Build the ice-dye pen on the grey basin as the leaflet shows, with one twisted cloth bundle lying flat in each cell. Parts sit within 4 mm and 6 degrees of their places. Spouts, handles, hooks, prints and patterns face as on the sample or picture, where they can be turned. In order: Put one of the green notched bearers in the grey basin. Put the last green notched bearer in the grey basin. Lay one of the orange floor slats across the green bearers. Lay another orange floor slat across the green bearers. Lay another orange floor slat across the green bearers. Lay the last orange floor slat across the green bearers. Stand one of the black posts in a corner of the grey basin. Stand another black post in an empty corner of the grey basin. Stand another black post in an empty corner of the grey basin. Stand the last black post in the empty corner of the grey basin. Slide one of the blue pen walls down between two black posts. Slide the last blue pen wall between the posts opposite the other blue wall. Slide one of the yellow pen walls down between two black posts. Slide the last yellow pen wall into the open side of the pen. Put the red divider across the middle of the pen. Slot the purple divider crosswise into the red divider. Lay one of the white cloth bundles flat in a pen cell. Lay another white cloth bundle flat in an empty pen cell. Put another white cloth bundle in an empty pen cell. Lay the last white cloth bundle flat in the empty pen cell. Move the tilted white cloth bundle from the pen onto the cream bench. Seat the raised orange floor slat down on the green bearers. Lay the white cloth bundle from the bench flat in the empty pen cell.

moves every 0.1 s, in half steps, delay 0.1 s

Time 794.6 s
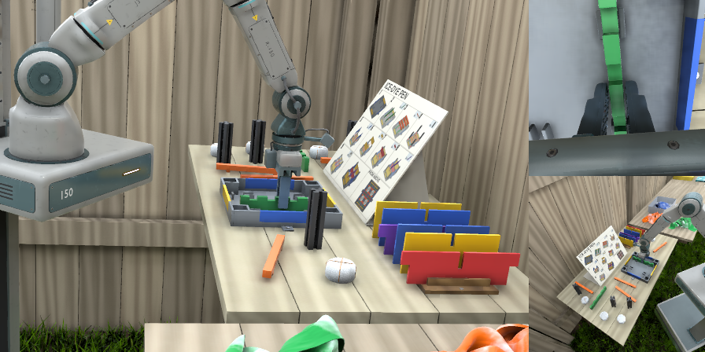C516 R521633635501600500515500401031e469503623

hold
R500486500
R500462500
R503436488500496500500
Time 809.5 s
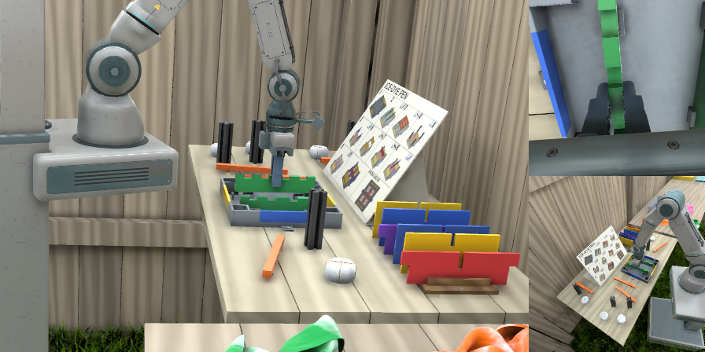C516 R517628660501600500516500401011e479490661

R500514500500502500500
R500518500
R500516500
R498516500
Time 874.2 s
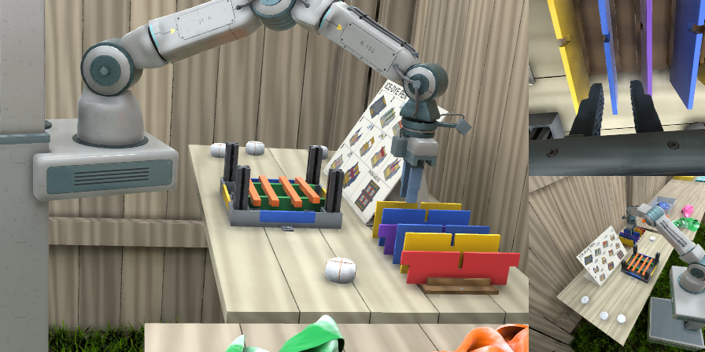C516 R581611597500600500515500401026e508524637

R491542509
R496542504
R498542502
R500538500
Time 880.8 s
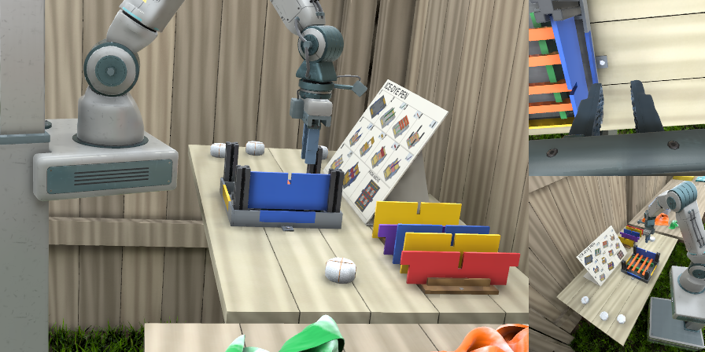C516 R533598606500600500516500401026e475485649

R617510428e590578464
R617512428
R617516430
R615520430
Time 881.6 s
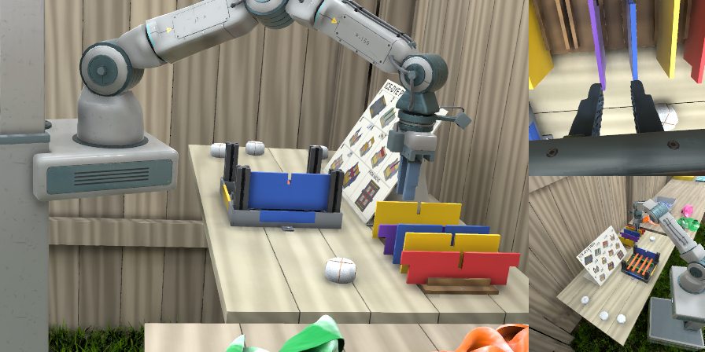C516 R578606579500600499516499401026e506522628

R529528484
R512512493500500498500
hold
hold
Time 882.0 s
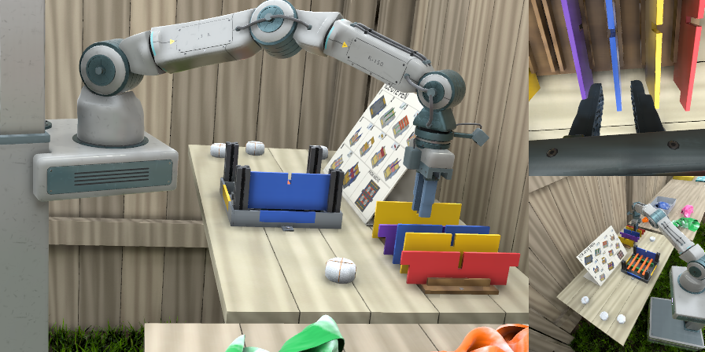C516 R583611576500600500516500401026e510536621

hold
R500518500
R498532500
R498544500
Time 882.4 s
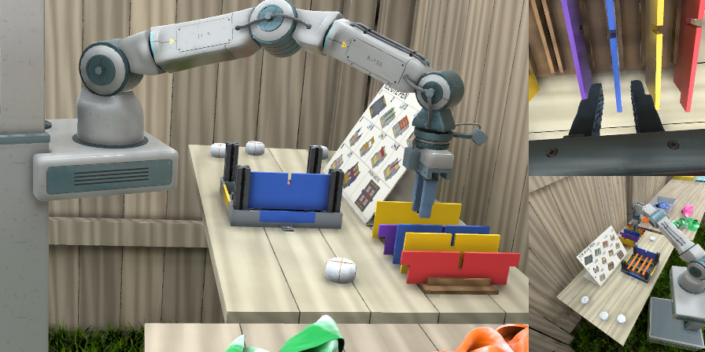C516 R583612576500600500516500401026e510535621

R500542500
R500540500
R500536500
R500522500
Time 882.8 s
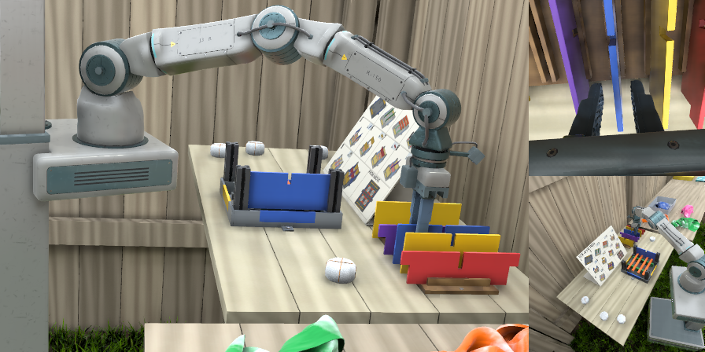C516 R583621576500600500516500401026e511539621

R498510500
hold
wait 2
R500500500500500500474
hold
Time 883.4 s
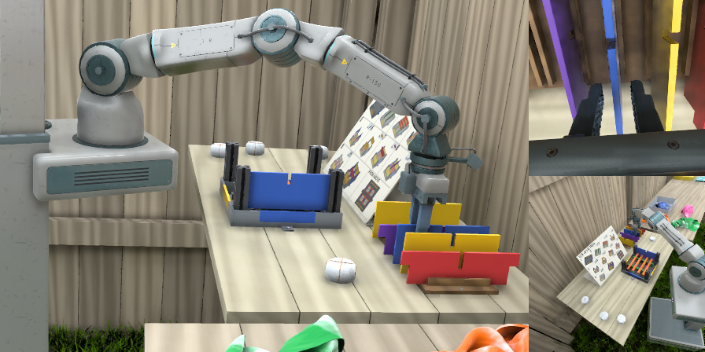C516 R583623576500600500516500401026e511540621

hold
hold
R500486500
R500460500
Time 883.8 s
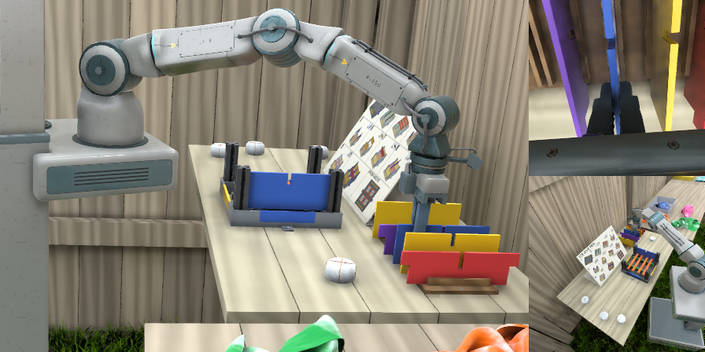C516 R583623576500600500516500401005e511540621

R500428500
R498402504
R483394521e482430531
R461404549
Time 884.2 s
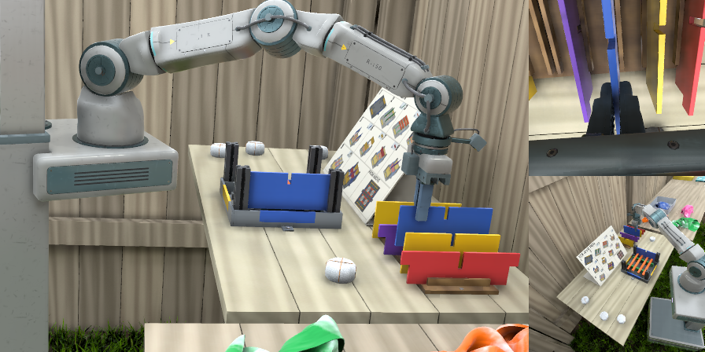C516 R583611576500600500516500401005e509535621

R437424577
R422440592
R415456598
R411468603
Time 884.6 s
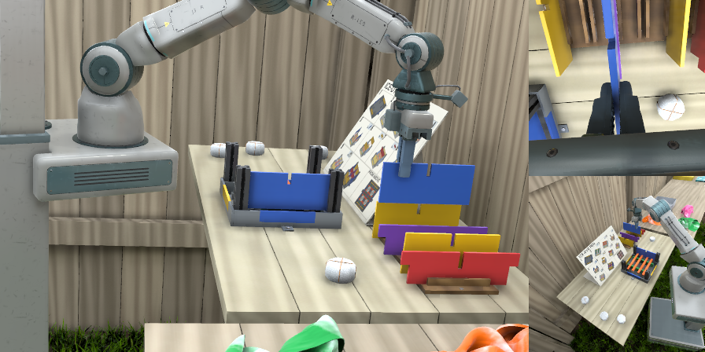C516 R572595589501600500516500401005e501512635

R411476605
R411480603
R411484605
R409486605e414438554
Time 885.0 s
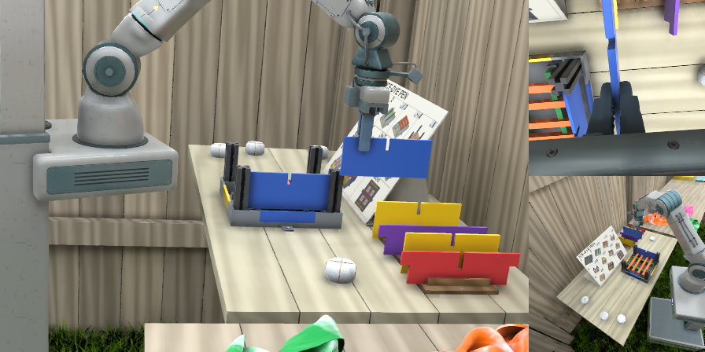C516 R555589609501600500516500401005e485494650

R411488605
R411490605
R411494603498500500500
R411496603
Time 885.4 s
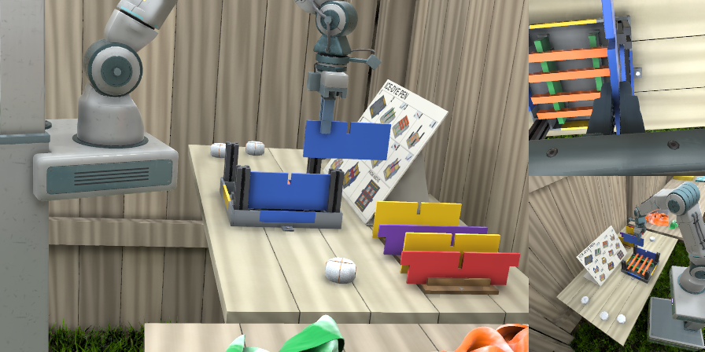C516 R537587630501600500516500401005e467482659

R411498605
R411500605
R413504602
R415510598
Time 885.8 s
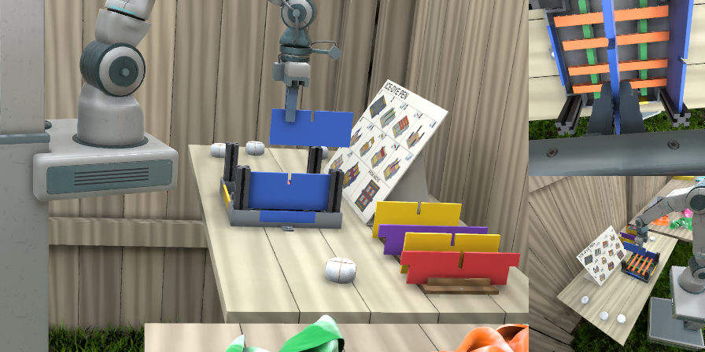C516 R519587651501600499516499401005e449475660

R426518585500498502500
R444526564
R467524538
R487512517
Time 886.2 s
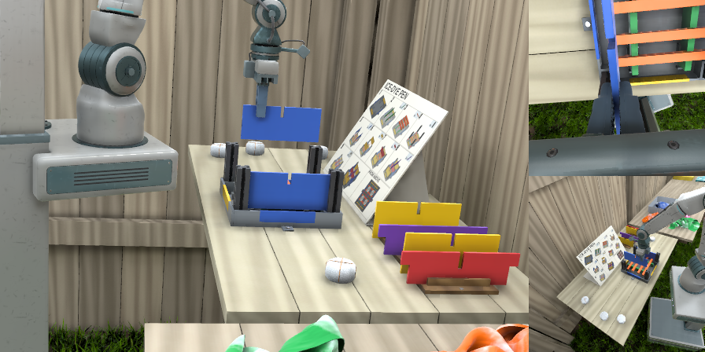C516 R504590668500600499517499401005e440472658

hold
hold
hold
R502508500
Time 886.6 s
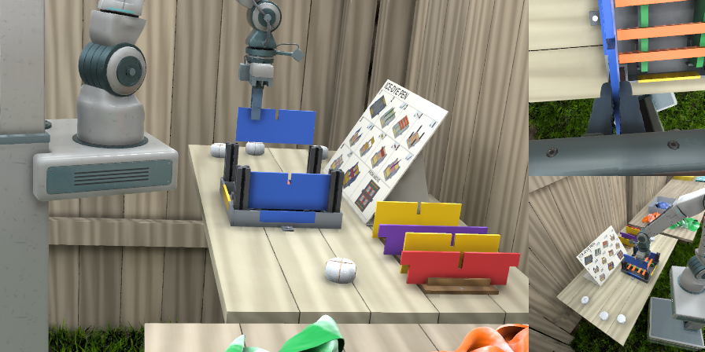C516 R502592670500600500516500401005e440473659

R502516502502502500500
R502528502
R500538502
R500550500
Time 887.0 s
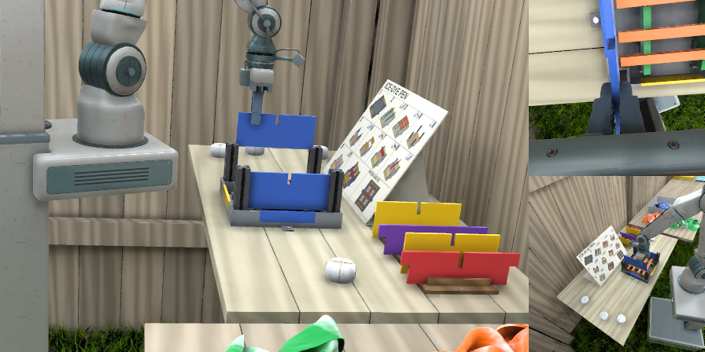C516 R503596670500600500516500401005e442473661

R498558500
R500560500
R500558498
R500550500
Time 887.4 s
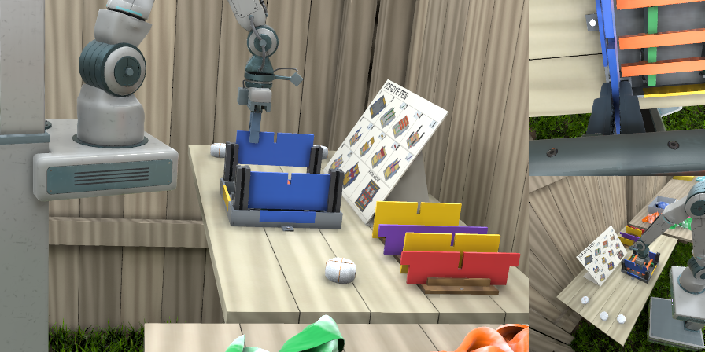C516 R503607671500600500516500401005e451477667

R500542500
R500530500
R500522500
hold
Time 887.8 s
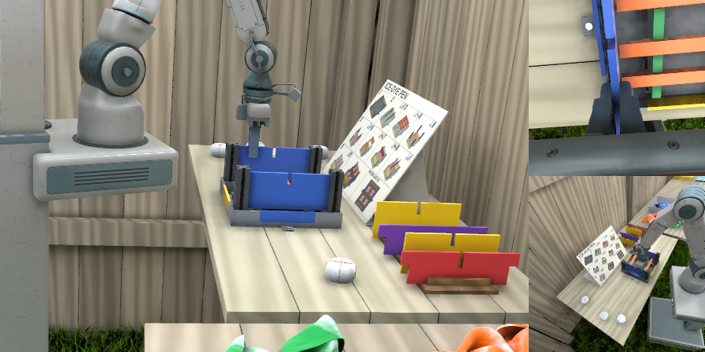C516 R503615670500600500516500401005e458480671

R500504500
hold
hold
R500502498500500500517
hold
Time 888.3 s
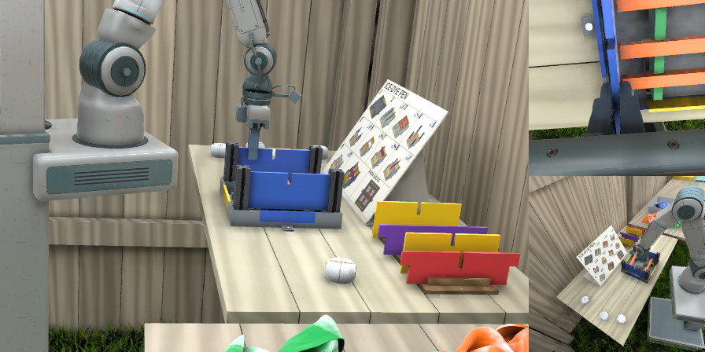C516 R503616671500600500516500401005e460481671

hold
hold
R500486500
R500460500
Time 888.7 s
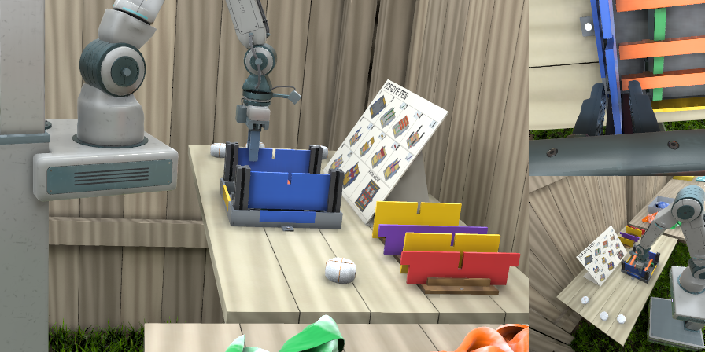C516 R503616670500600500516500401022e460481671

R504436498
R512428493
R534438477500500500504
R565454455e509500491
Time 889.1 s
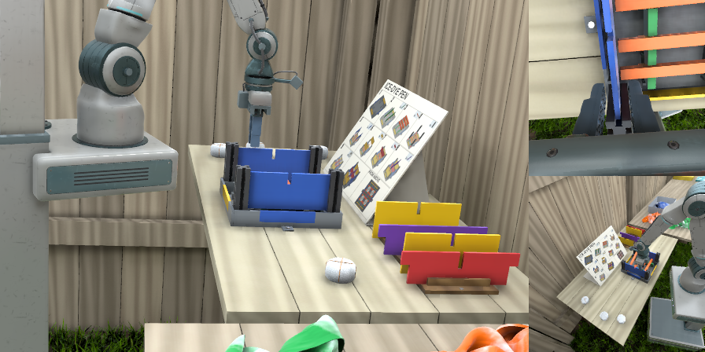C516 R503606670500600501516501401022e451477667

R592472433e544514503
R607486420
R608494414
R608498412
